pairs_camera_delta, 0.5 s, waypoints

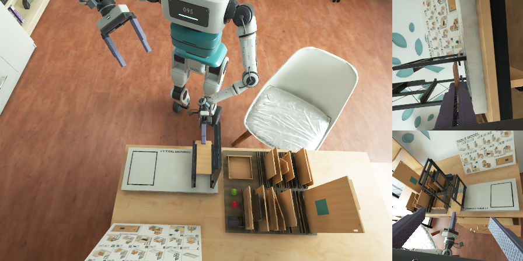R -242 -292 814, 44 84 34, -85 25 47, 128. L 40 66 1136, -3 89 -45, -2 45 89, 4. Base. Camera 1108, 2 -44 -90

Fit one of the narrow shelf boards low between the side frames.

R: position x=+0 y=+0 z=+0 | L: position x=-2 y=+54 z=-23 rotation rx=+0.2 ry=+0.0 rz=+0.1 grip=-4
